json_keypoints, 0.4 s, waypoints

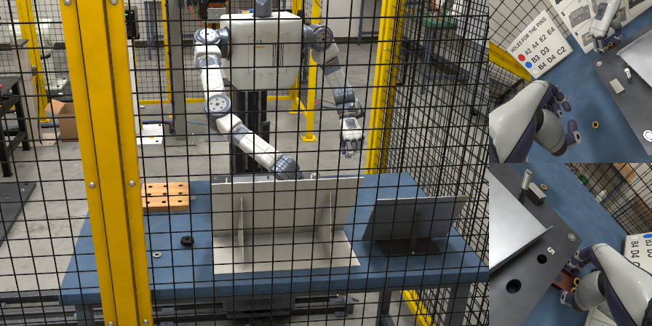R 623 -16 16, 0 0 -100, -1 100 0, 29, tips 15 24 124, 24 68 125, 6 69 125, -10 40 64, -21 39 57. L 445 190 129, -1 0 -100, -99 12 1, 7, tips 18 -32 106, 18 -63 108, 6 -43 74, -10 -41 66, -22 -40 59. Base. Camera 2019 -664 910, -87 26 -42, 29 96 0
{"right": {"points": [623.1, -16.0, 135.6, 623.2, -40.6, 15.6, 622.8, 8.5, 15.6], "thumb": [14.9, 24.4, 123.9], "index": [23.6, 68.5, 125.3], "middle": [6.0, 68.7, 125.0], "ring": [-9.8, 40.2, 63.8], "little": [-21.0, 39.1, 57.2]}, "left": {"points": [446.0, 190.0, 249.2, 432.2, 191.8, 129.3, 458.6, 188.6, 129.1], "thumb": [17.8, -31.7, 106.5], "index": [18.1, -63.3, 108.1], "middle": [5.8, -43.3, 73.9], "ring": [-9.7, -40.7, 65.9], "little": [-21.8, -39.6, 59.0]}, "base": [0.0, 0.0, 0.000]}

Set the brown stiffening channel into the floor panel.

{"right": {"points": [623.7, -19.0, 136.6, 622.8, -36.2, 16.7, 624.4, -2.0, 16.6], "thumb": [19.1, 60.0, 109.9], "index": [21.7, 51.0, 119.4], "middle": [5.5, 51.2, 118.0], "ring": [-9.7, 40.1, 59.1], "little": [-20.0, 39.6, 54.3]}, "left": {"points": [445.9, 190.0, 249.2, 432.1, 191.9, 129.3, 458.5, 188.6, 129.2], "thumb": [17.8, -31.6, 106.5], "index": [17.6, -63.3, 108.0], "middle": [5.7, -43.7, 73.6], "ring": [-9.7, -40.7, 66.0], "little": [-21.4, -39.5, 58.4]}, "base": [0.0, -0.2, 0.000]}
